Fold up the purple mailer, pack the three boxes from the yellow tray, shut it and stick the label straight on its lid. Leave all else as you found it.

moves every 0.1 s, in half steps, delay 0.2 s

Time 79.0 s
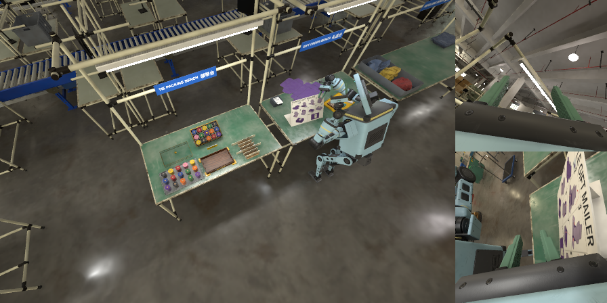C559 R734859632460561432453550572034e819862643 L695734531487426566591464478080e681845477

L429574460475456505500e568554429
L412594532452454497500
L412606580436460493500
L419612597431470491500
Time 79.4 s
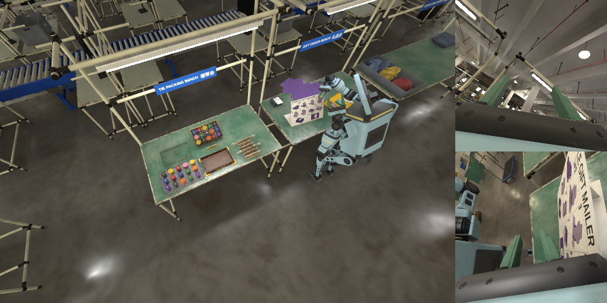C559 R734859631460561432453550572034e819862643 L686743513476427564595470502080e694858460

L430618595429478492500
L439624590429482492500e499474498
L448634583426488491500e496474500
L456642576425494490500e496470500
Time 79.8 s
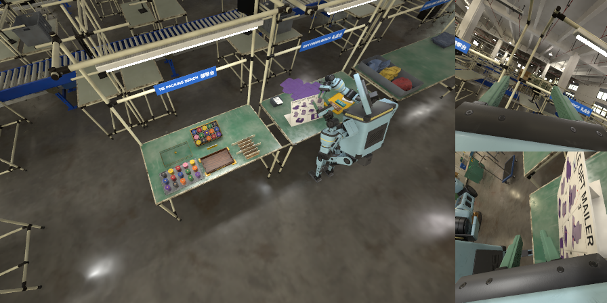C559 R734859632460561432453550572034e819862643 L667770533454471584589478541080e699857455

L467648563425498490500e495468503
L474654552423502491500e489470509
L483656539422508492500e487470510
L492660530421512490500e482468517
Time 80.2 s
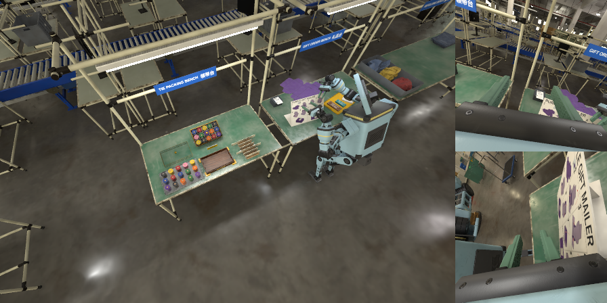C559 R734859632460561432453550572034e819862643 L659801548451522584586498551080e699851455

L504664516418518489500e478472522
L514662504417526487500e473474529
L526652497419534486500e469478534
L534642495420544485500e459484549
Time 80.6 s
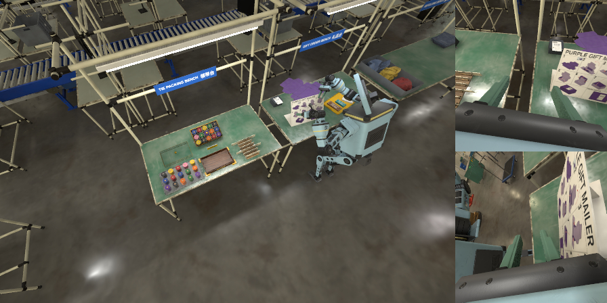C559 R734859632460561432453550572034e819862643 L658832553460565565591517539080e695845459

L538612515432558490500e448494566
L540576542449568495500
L529542539470552496500
hold
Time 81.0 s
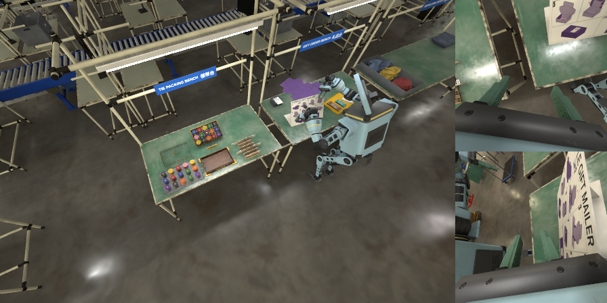C559 R734859631460561432453550573034e819862643 L666863554486596525598518488080e687841468

L503500501500504500500
R501500497 L501498497
hold
hold
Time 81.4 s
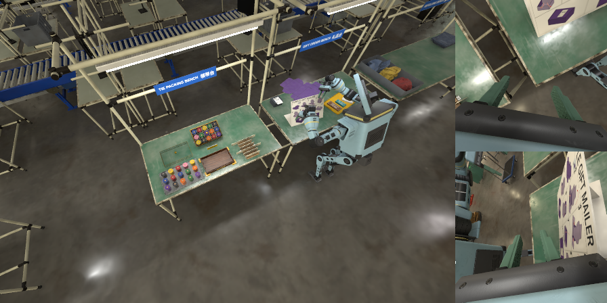C559 R734859632460561432453550572034e819862643 L668867558491598518594515470080e681842477

hold
hold
R498500501 L500498500
hold
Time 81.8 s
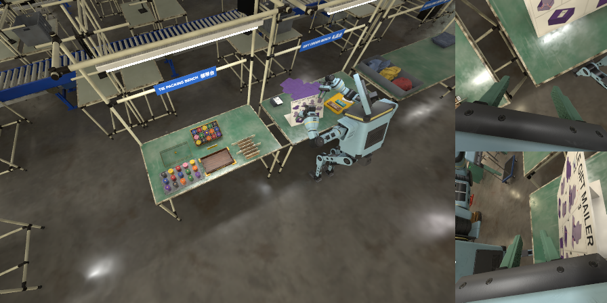C559 R734859632460561432453550572034e819862643 L668867558490598519594515470080e681842477

hold
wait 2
B501503500
B502510500
B503518499
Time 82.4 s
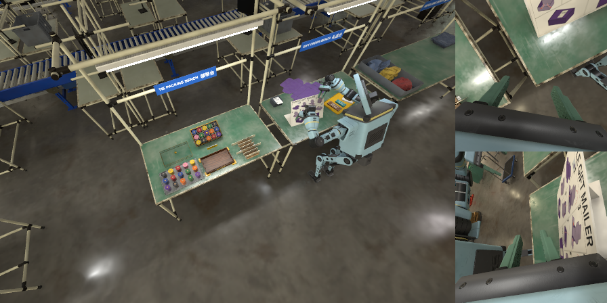C559 R734859632460561432453550572034e819862643 L668867558490598519594515470080e681842477

B504525499
B505530499
B505532498
B505530498
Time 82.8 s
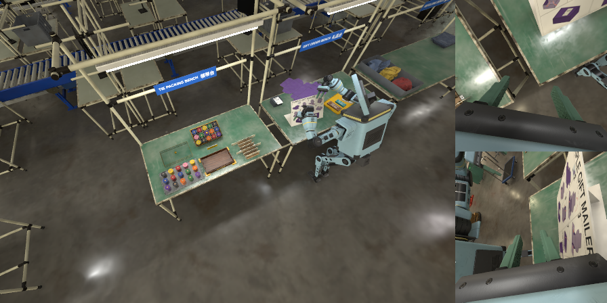C559 R728859630460561432453550573034e812862641 L662866556490598519594515470080e675842475

B504525499
B503519499
B502511499
hold
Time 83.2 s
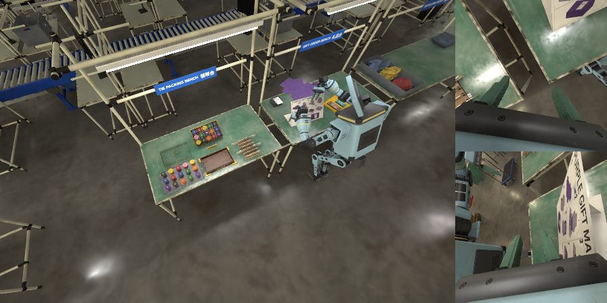C559 R715859626460561432453550573034e801862637 L649867553491598519594515470080e662842472

hold
hold
hold
R497500499
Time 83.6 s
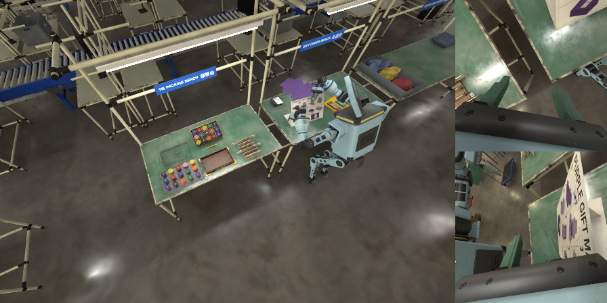C559 R713859626460561432453550573034e798862636 L647867553491598519594515470080e659842471

hold
hold
R517500538505506504500
R532500576507512508500
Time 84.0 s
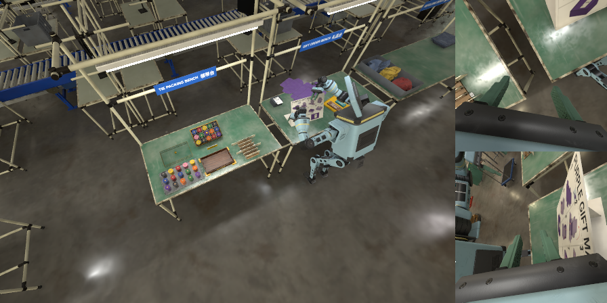C559 R713859626460561432453550573034e798862636 L647867552491598519594515470080e659842471

R530502598503522505500
R520506599497528499500
R518516596495526496500
R519526586495520496500
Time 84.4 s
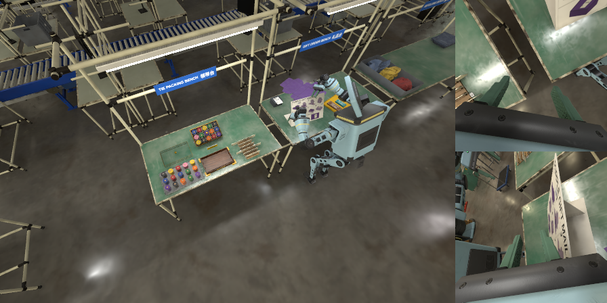C559 R717859636454562437456546577034e804861640 L647867552491598519594515470080e659842471

R515520554498512497500
R506508519
hold
R499500498500500500500
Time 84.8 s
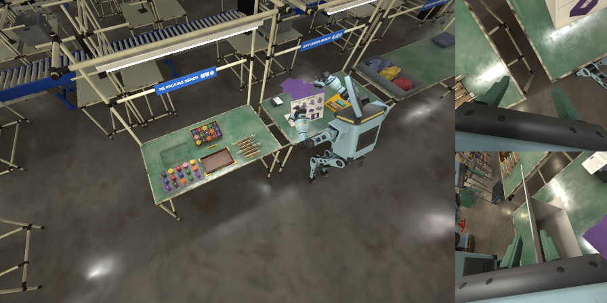C559 R721863656444561443472550582034e807859642 L647867553491598519594515470080e659842471

R496502498
R485518486
R472536470
R464542461
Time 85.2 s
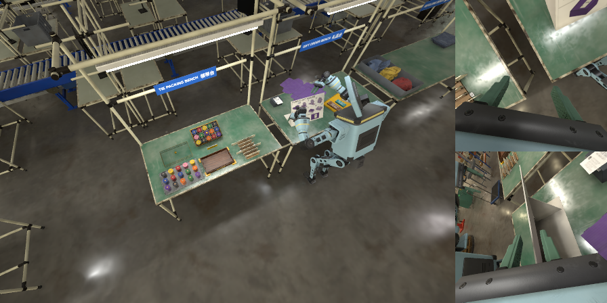C559 R721863656444561444472550582034e807859642 L647867552491598519594515470080e659842471

R461542460
R464542461500502500500
R466540464
R478526478
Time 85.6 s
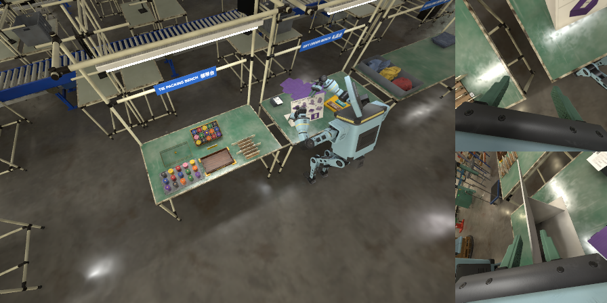C559 R714871649445561444472550582034e804865639 L647867552491598519594515470080e659842471

hold
R499500498
hold
R500500500500500500465
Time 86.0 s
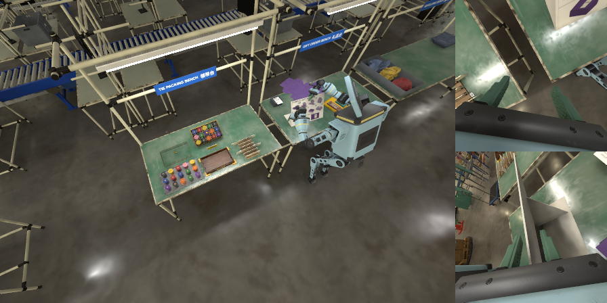C559 R710877644444561444473550582034e803869637 L647867553491598519594515470080e659842471

hold
hold
hold
hold
hold
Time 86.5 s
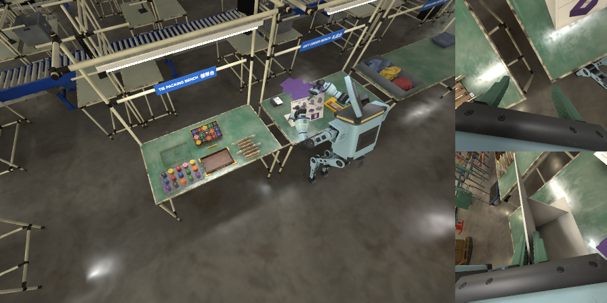C559 R710877644444561444473550582003e803869637 L647867552491598519594515470080e659842471

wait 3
R500500500
R500496500
R500482500
R500462500
R500450500e497466506
R506452503
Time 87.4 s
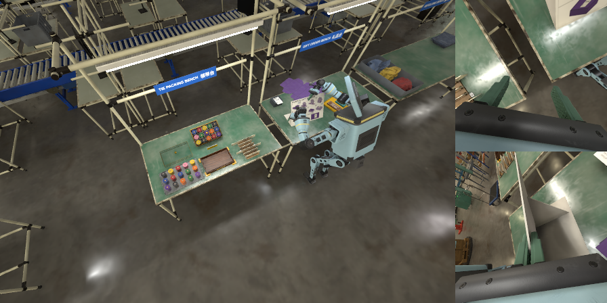C559 R710877644444561444473550582003e803869637 L647867553491598519594515470080e659842471

R541470527499506498500
R575488551501512497500
R596500567501518493500
R600496567501520490500
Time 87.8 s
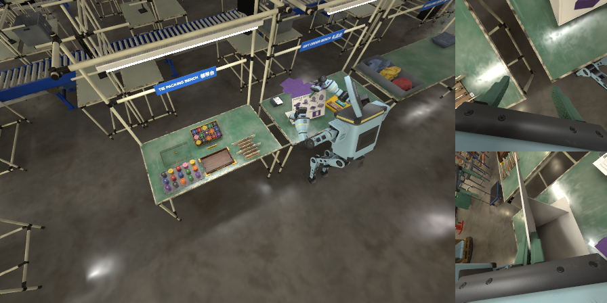C559 R711867645444562445473549583003e804864639 L647867552491598519594515470080e659842471

R600494567502520487500
R599494565501520486500
R600494567501522486500e577490523
R602496566501522486500
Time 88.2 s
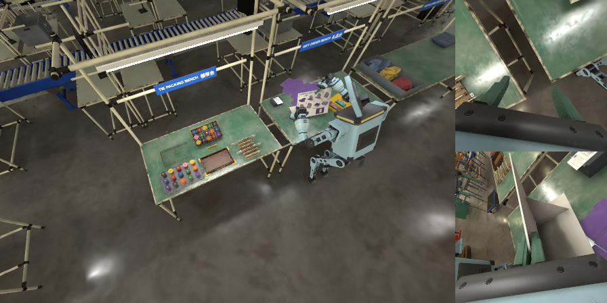C559 R729867658438561451481549585004e820870645 L647867553491598519594515470080e659842471

R601494569502524487500
R600494567500526488500
R600492567500526488500
R600492567500526488500
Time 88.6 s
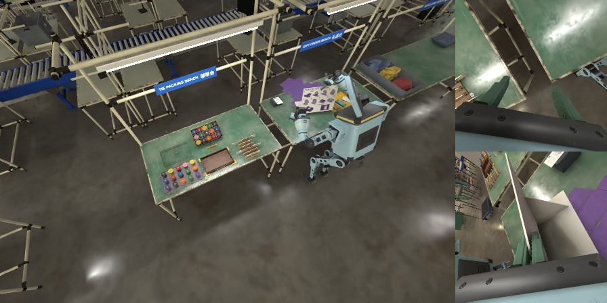C559 R749866672434563459493550587005e835869648 L647867553491598519594515470080e659842471

R600494567500528488500
R602494566499530489500
R602492566499532489500
R600492567500532491500
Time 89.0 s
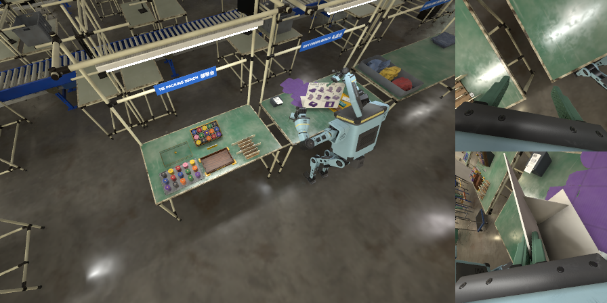C559 R771865688429564471510549586005e848869649 L647867553491598519594515470080e659842471

R600492567498534492500e557476495
R600494567496536493500
R598492566499538494500
R596494567501540497500
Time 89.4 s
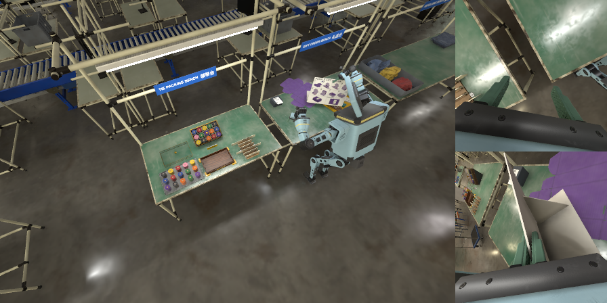C559 R791864702425565486527550582005e860866648 L647867553491598519594515470080e659842471

R599496568499542498500
R599496568497542499500
R599494565500544500500
R602496566501546502500
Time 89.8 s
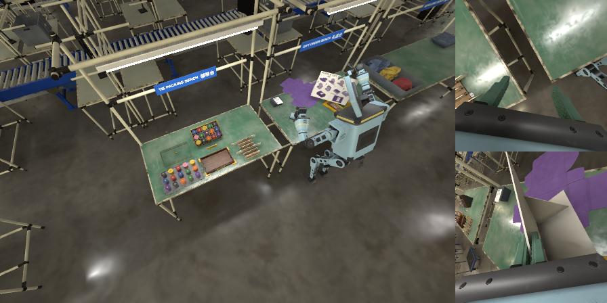C559 R811863716424564505546550574005e869863647 L647867553491598519594515470080e659842471

R602498566501546502500
R596498560501542502500
R561498539502526503500
hold
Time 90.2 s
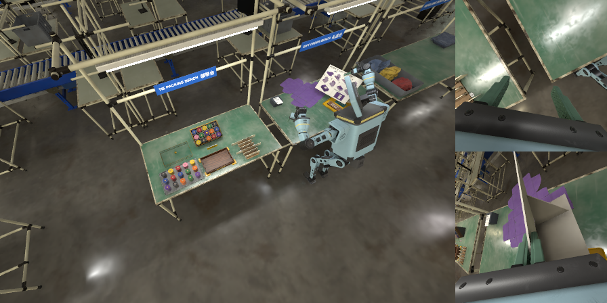C559 R832862730427562529565550557003e876860644 L647867553491598519594515470080e659842471

R503498501
hold
hold
hold
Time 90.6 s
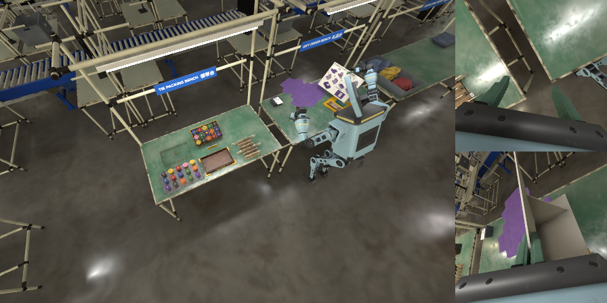C559 R840862735430561537571550550003e878859644 L647867553491598519594515470080e659842471

hold
R501498497
hold
hold
hold
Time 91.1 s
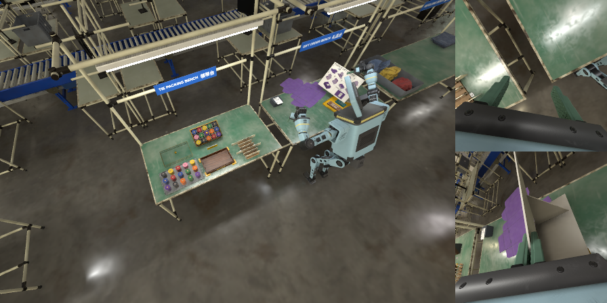C559 R840862735430561537571550550003e878860644 L647867553491598519594515470080e659842471

hold
B500498500
B500494500
B500489500
B500484500
B500480500
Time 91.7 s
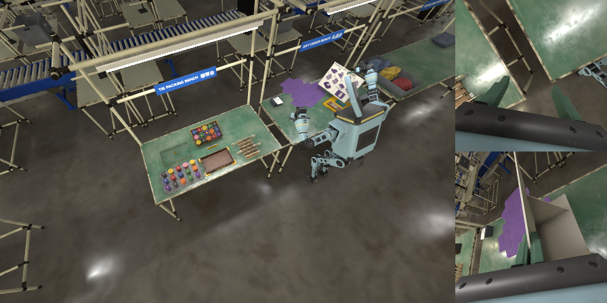C559 R841862735430561537571550550003e879860644 L647867553491598519594515470080e660842472

B500477500
B500474501
B501470501
B501467500
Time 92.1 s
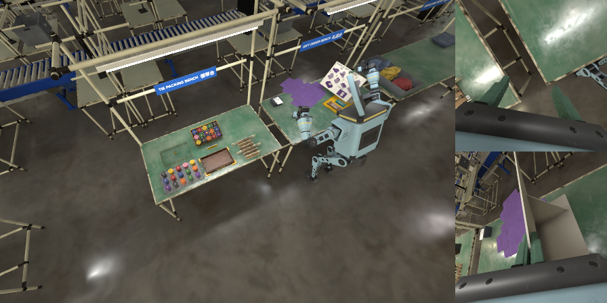C559 R848862739430561537571550550003e887860648 L655867556491598519594515470080e667842475

B500465500
B500464500
R502496499501500502500 B500463501
B500462501
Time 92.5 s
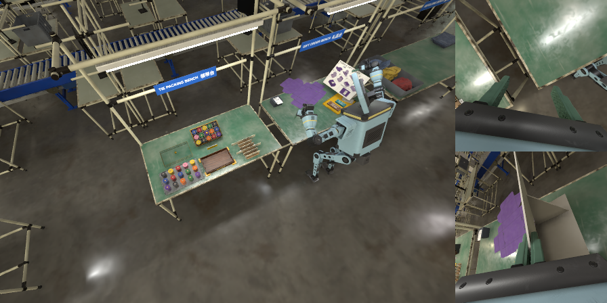C559 R860862745430561537571550550003e899860654 L667867563491598519594515470080e680842481

R500500500 B500462500
B501462500
B501463500
B500465501
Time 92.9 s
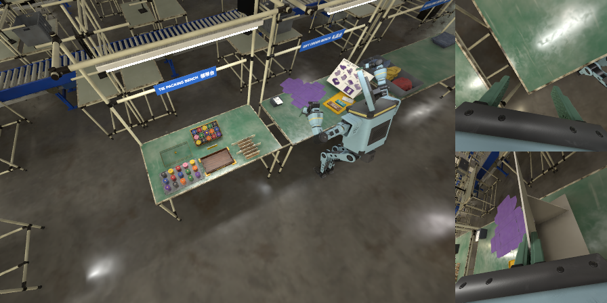C559 R875862753430561537571550550003e913860661 L682867570491598519594515470080e694842488

B500467501
B500469500
B500472500
B500475500
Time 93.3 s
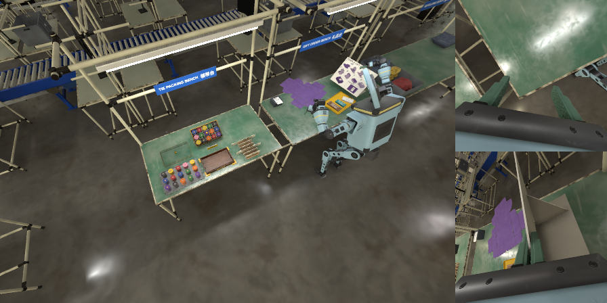C559 R888862760430561537570550550003e927860668 L695867576490598519594515470080e708842495

B501478500
B501483500
B500487500
B500491500
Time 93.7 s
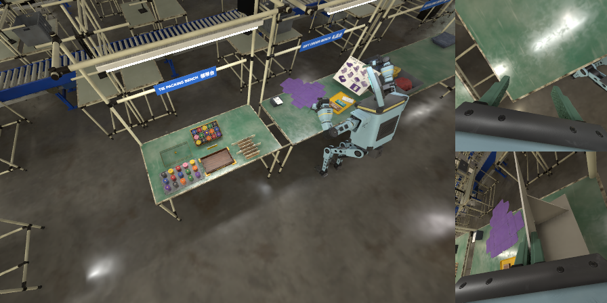C559 R898862765430561537570550550003e936860673 L705866581490598519594515470080e718842500

hold
hold
hold
hold
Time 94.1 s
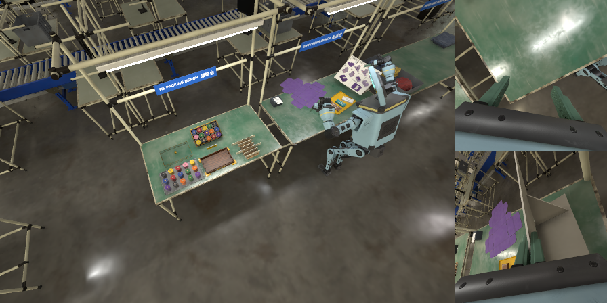C559 R902862767430561537570550550003e940860675 L709866583490598519594515470080e721842502

hold
R512518505
R521538509
R527548510
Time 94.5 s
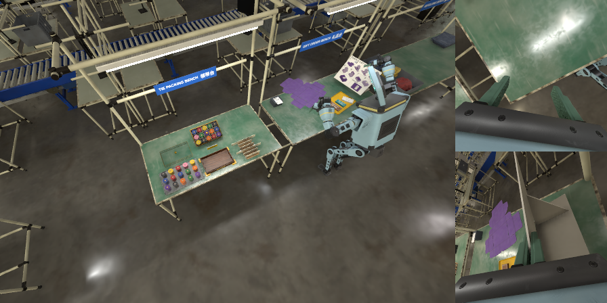C559 R901862766430561537570550550003e940860675 L708867583490598519594515470080e721842502

R524542509
R515534505
R505526501
R500520500
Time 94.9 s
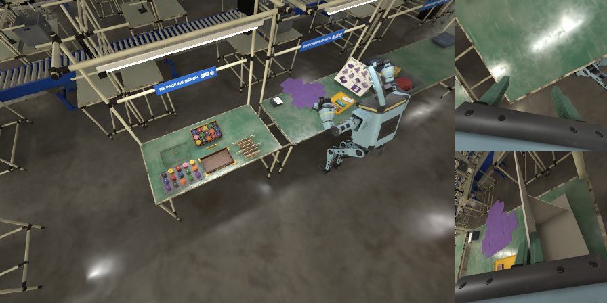C559 R906871769430561537570550550003e940862675 L709867583490598519594515470080e721842502

R499518498
R499510498
hold
hold
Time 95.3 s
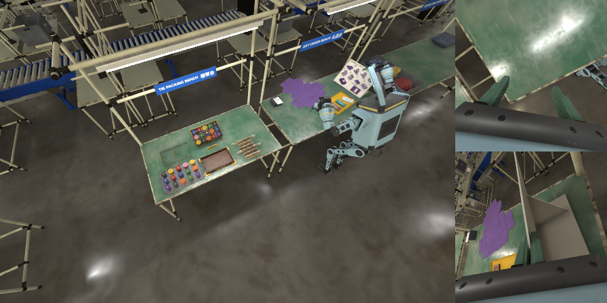C559 R907876769430562537571550550003e940864674 L708867583490598519594515470080e721842502

R501502502504502502540 L500500500500500500470
R501502502504502502540
R501500502504500502540
R500500500501500502540
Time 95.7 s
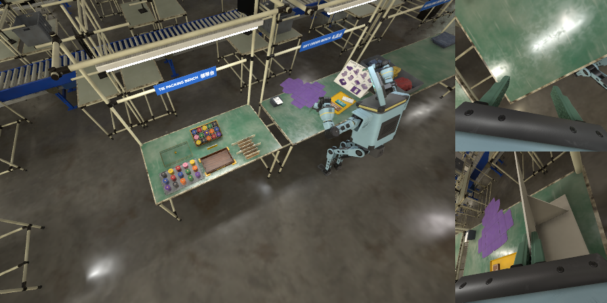C559 R907877769431562537571550549011e940864674 L708867583490598519594515470072e721842502

R498500501501500502540
R498500501500500500540
R500500500500500500540
R500500500500500500534
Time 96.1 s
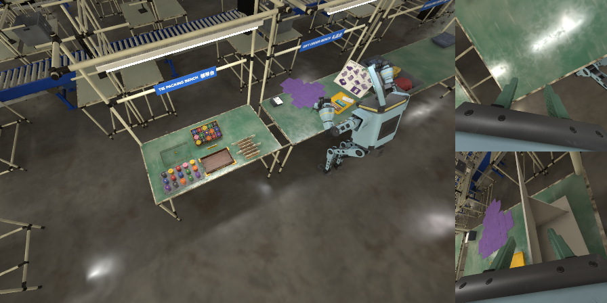C559 R907877769430561538571550550069e941865674 L708867583491598519594515470050e721842502

hold
hold
hold
hold
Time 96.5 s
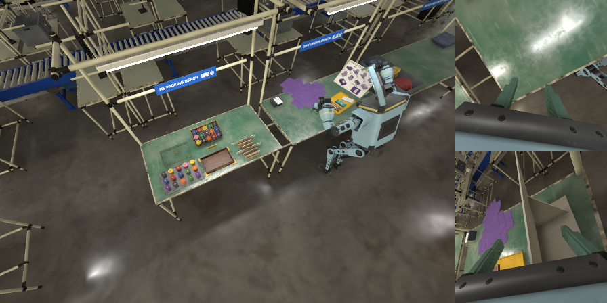C559 R907877769430561537571550550110e941865674 L708867583490598519594515470050e721842502

R503496498
R523482487
R542464476
R551456473
R551454473
R549454472
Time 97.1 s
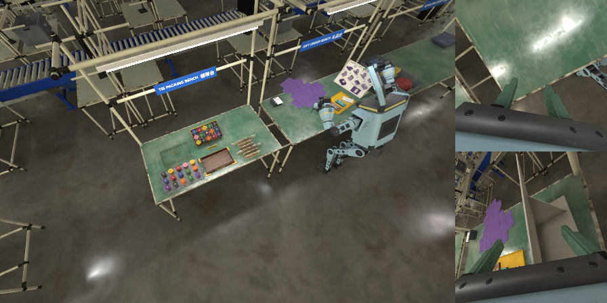C559 R910874767431561537571550550110e944864673 L708867583491598519594515470050e721842502

R540456470501496497500 L505502504500502500500
R495462464512484484500 L525512523503510498500
R447470456520472470500 L545524546508520493500
R422490448518464462500 L553532557508524493500
